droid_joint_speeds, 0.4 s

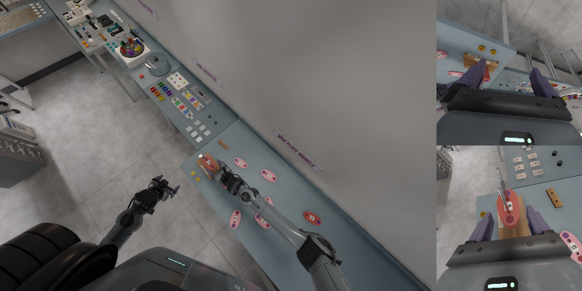R joints 22 19 -76 79 -4 -17 -150, 399 108 129, 40 68 -61, 86 -51 0, 70. L joints -52 14 0 128 -1 -50 1, 231 291 183, 44 5 -90, 19 97 15, 94. Torso joints 656. Base. Camera 213 18 983, 34 11 -93, 32 -95 0

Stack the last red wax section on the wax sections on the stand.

[-0.48, 0.44, 0.09, 0.57, 0.90, -0.34, -0.01, 0.25, 0.00, 0.00, 0.00, 0.00, 0.00, 0.00, 0.00, 0.00, 0.000, 0.000, 0.000, 0.000]
